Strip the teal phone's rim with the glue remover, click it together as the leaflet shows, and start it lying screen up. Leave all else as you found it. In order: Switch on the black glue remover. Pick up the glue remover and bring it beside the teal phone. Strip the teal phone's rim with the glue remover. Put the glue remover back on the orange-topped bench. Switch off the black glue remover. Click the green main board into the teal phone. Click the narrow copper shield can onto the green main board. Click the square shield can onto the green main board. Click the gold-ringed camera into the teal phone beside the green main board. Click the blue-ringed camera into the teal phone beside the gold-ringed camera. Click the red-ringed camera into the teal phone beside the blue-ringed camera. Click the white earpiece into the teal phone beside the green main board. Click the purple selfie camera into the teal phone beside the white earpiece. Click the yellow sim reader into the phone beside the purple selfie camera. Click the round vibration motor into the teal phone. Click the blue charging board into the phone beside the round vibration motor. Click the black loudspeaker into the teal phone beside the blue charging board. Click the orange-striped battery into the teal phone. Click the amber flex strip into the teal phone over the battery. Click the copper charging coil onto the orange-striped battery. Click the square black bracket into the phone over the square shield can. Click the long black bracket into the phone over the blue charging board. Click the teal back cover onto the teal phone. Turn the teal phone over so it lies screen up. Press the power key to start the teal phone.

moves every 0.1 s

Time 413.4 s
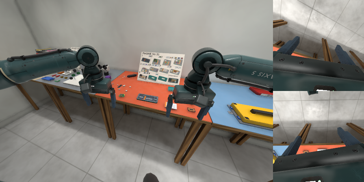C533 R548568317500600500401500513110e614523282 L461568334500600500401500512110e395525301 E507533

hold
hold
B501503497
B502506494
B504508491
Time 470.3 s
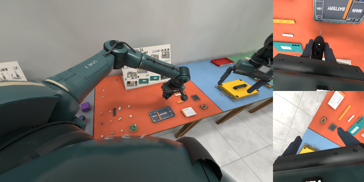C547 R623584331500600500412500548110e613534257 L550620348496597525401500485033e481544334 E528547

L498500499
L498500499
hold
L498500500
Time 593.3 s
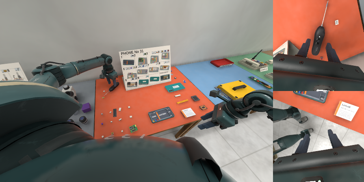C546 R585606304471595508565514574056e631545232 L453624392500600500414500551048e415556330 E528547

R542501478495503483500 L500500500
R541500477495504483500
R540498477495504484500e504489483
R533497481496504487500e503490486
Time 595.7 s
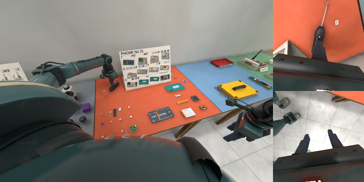C546 R607605291500600500573500569056e633539222 L453624392500600500414500550000e415556330 E528547

L500505500
L500508500
L500508500
L500507500500499500500
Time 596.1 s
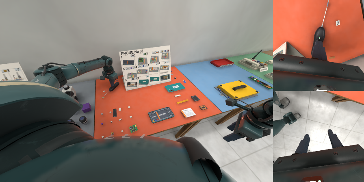C546 R607605291500600500573500569056e633539222 L453627392500600500414500550000e415557330 E528547

L500508500
L500509499
L500511499
L500513499
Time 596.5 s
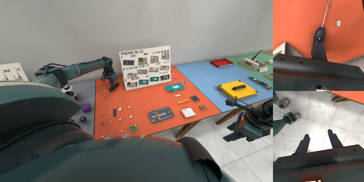C546 R607605292500600500573500569056e633539223 L453628393500600501413500550000e416557330 E528547

L501514500
L502514501
L502514502
L502513502
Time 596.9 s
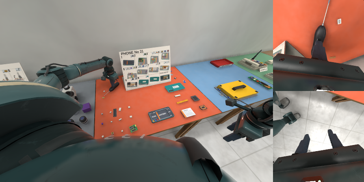C546 R607605292500600500573500569056e633539223 L454628394500600501413500550000e417558331 E528547

L502513501
L501514501
L502514501
L502514502
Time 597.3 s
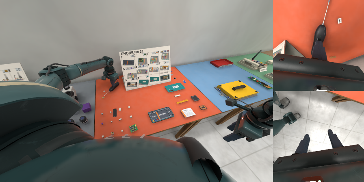C546 R607605292500600500573500569056e633539223 L454628395500600500413500550000e418558332 E528547

hold
hold
hold
L501503500500501500516
L501494499
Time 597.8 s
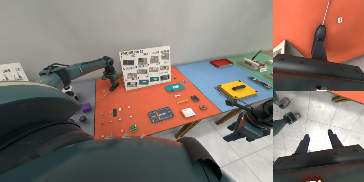C546 R607605292500600500573500569056e633539223 L454628395499600500413499550000e418558332 E528547

L504491492500500499500
L509491483
L515497470500502500500
L521500461500506500500
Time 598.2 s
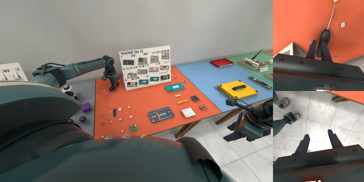C546 R607605292500600500573500569056e633539222 L458625388500600500414500551016e414557329 E528547

L524500453499509500500e485494491
L526499450499510499500
L527500449500511499500
L527501449500511500500
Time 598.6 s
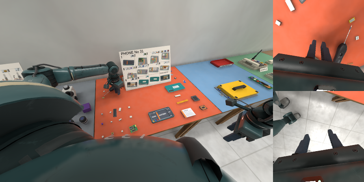C546 R607605291500600500573500569056e633539222 L468625368500600500422500562016e408555325 E528547

L527499450499511500500
L527499449499511500500
L527500449499511500500
L526500449499511500500
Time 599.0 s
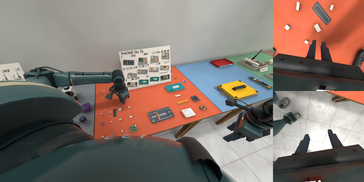C546 R607605291500600500573500569056e633539222 L479625346499600500433499574016e409558325 E528547

L527500450499511499500
L527500450500511499500e518513507
L527500450500511500500e523515509
L525500452500511500500
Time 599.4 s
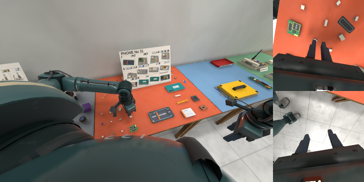C546 R607605291500600500573500569056e633539222 L491625326500600500446500584016e417563328 E528547

L522503457499511500500
L519506463499511500500
L514510475500509500500
L508512484500507500500
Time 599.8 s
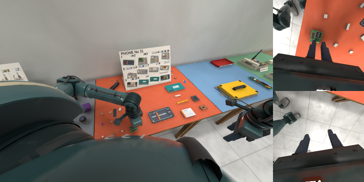C546 R607605291500600500573500569056e633539222 L499628310500600500459500591016e427571329 E528547

L503509493499504500500
hold
hold
hold
L499501502
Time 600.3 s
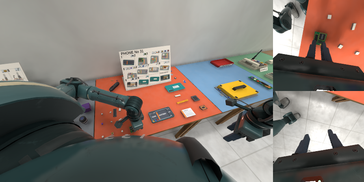C546 R607605291500600500573500569056e633539222 L500630309500600499462500592016e428572329 E528547

L498503504501499500500
L498505503501498500500
L499507501500498500500
L500506501
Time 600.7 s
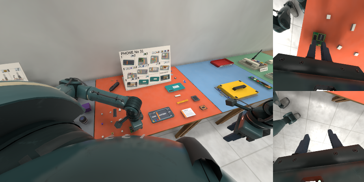C546 R607605291500600500573500569056e633539222 L499632310500600500460500592016e427573328 E528547

L500505500
L500503500
L500503499
hold
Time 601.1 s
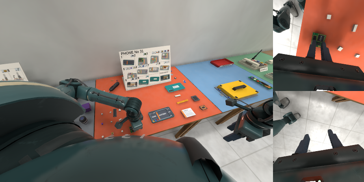C546 R607605291500600500573500569056e633539222 L499633310500600500460500592016e427573328 E528547

hold
hold
L500501500
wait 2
L500501500500500500497
hold
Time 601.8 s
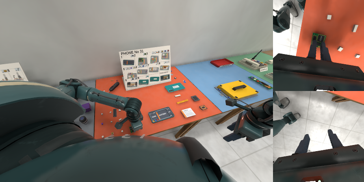C546 R607605291500600500573500569056e633539222 L499633310500600500460500592013e427573328 E528547

L500501500500500500497
hold
L500501500500500500497
hold
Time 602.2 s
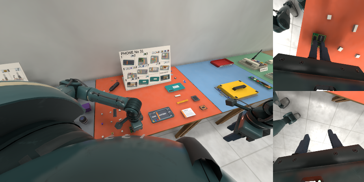C546 R607605291500600500573500569056e633539222 L499633310500600500460500592009e427573328 E528547

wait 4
L500499500
L500496501
L502490502
L507485504
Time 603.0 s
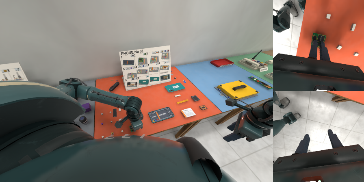C546 R607605291500600500573500569056e633539222 L500631310500600500460500592009e427573328 E528547

L518484510
L529487516500501500500
L538492521500502500500
L543496524500503500500
